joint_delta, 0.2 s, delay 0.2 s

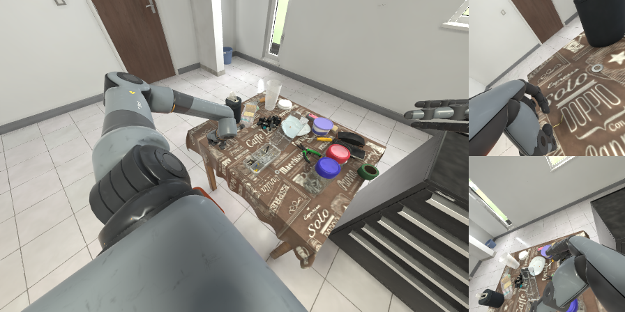R joints 49 39 -13 102 -113 75 -98, 578 3 1199, -1 89 -46, 95 -13 -27, 96, tips 17 -13 122, 29 106 124, 6 107 125, -18 107 121. L joints 30 90 -61 94 -128 72 -59, 422 537 781, 1 0 -100, 4 -100 0, 8, tips 17 -29 108, 25 -63 109, 6 -44 75, -13 -40 67. Torso joints 648. Camera 101 56 1397, 42 47 -78, 74 -67 0

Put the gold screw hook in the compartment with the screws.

L488466489469476481512500t500500500i500499500m500500500r500500499
